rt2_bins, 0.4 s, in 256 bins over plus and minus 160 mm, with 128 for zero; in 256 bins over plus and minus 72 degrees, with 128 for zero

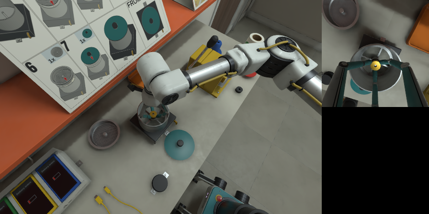R 659 -122 104, 0 0 -100, -26 -97 0, 26, tips 0 -18 199, 16 11 199, -18 9 199. Camera 508 110 725, 20 -40 -89, -84 -53 5

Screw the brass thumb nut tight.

0 128 128 128 128 128 173 210 128 120 130 138 133 131 117 133 131
